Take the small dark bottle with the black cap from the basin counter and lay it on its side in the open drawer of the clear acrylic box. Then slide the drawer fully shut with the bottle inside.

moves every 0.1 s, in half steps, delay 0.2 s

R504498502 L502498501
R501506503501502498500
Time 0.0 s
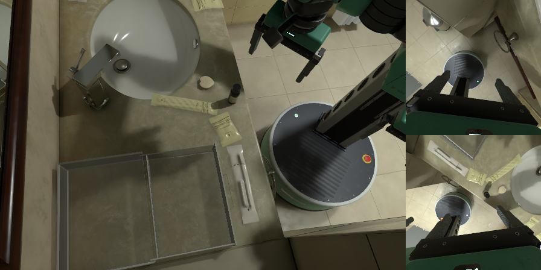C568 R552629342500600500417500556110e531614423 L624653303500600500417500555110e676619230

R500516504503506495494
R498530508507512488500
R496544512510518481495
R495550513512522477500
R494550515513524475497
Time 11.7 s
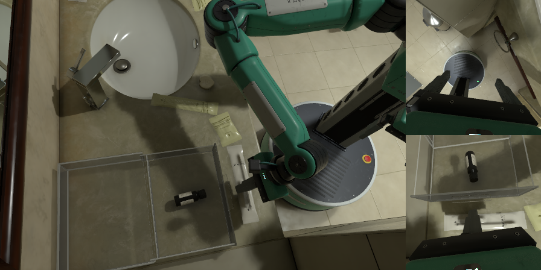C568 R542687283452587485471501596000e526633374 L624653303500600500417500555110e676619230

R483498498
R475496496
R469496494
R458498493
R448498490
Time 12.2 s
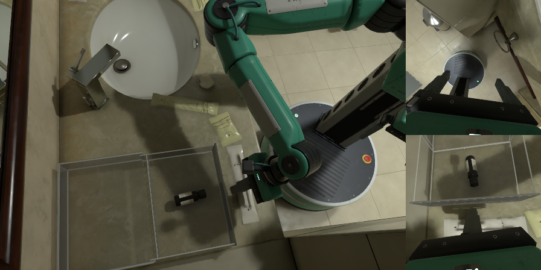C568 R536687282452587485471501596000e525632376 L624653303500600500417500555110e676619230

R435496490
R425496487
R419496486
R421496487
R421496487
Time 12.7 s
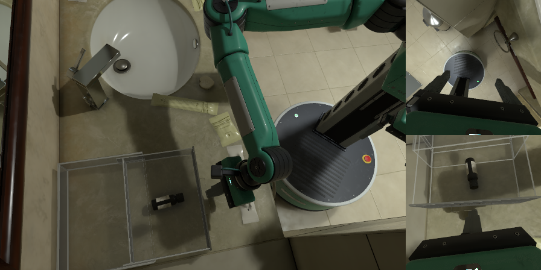C568 R517688279453587485471501596000e525631378 L624653303500600500417500555110e676619230

R421496487
R430496487
R439496490
R455496491
R469496494
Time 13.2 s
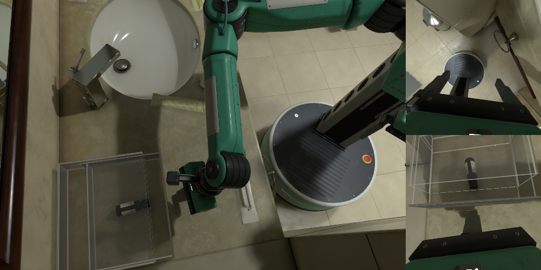C568 R496688275453587485471501596000e525631376 L624653303500600500417500555110e676619230

R481496497
R489496499
R496496500
R497496501
R497496501
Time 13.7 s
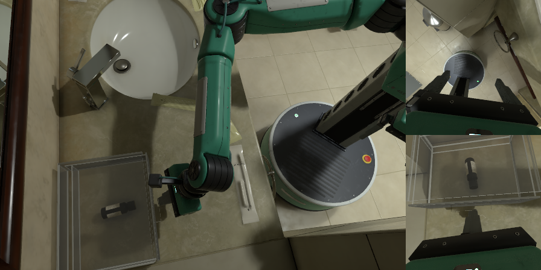C568 R491688274452587485471501596000e525631375 L624653303500600500417500555110e676619230

R496496500
hold
R498496499
hold
hold
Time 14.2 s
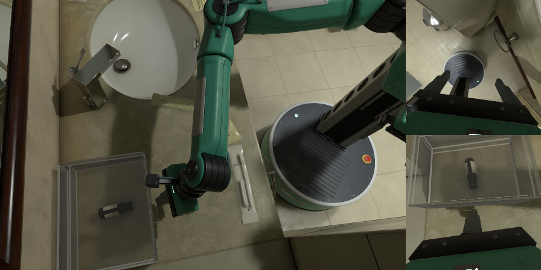C568 R489688274452586485471501596000e525631375 L624653303500600500417500555110e676619230

R500496500
R496496498
hold
hold
hold
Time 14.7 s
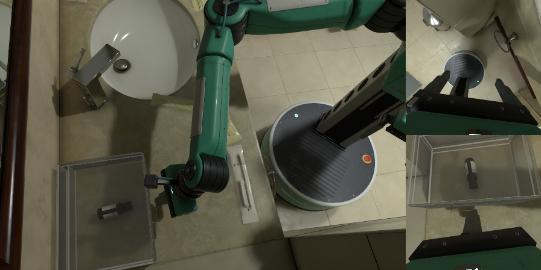C568 R489688273452587485471501596000e525631374 L624653303500600500417500555110e676619230

R514496503
R528494506500500500515
R553484511
R568470514500500500540
R561446513500500500540e497478505
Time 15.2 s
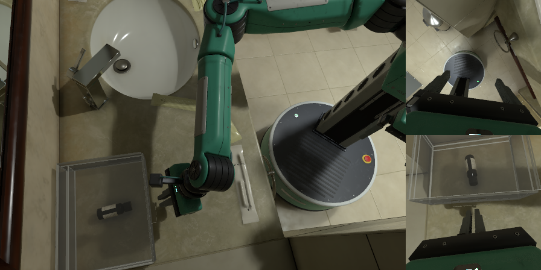C568 R495686275452587485471501596015e525630376 L624653303500600500417500555110e676619230

R545432509500500500539e496468503
R531442506e498478495
R519464503
R508482502
R504492502
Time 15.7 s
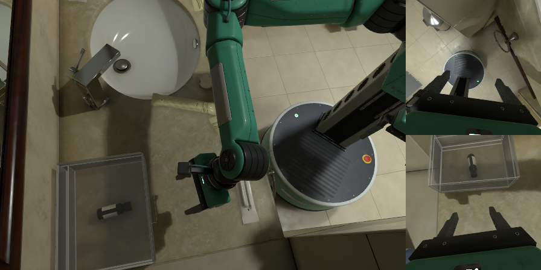C568 R505673277452586484471501596074e524625378 L624653303500600500417500555110e676619230

hold
hold
hold
hold
hold
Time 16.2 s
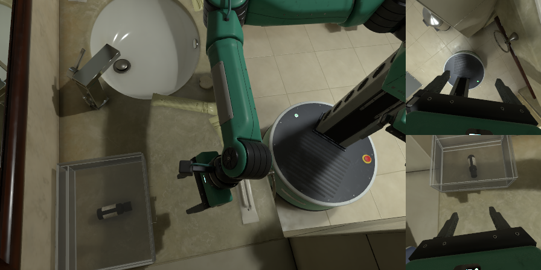C568 R506672277452587485471501596074e524624378 L624653303500600500417500555110e676619230

hold
hold
hold
hold
hold
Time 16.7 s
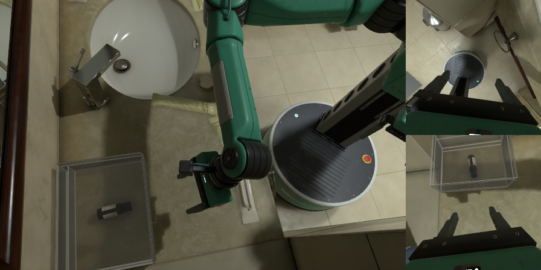C568 R506672277452587485471501596074e524624378 L624653303500600500417500555110e676619230

done
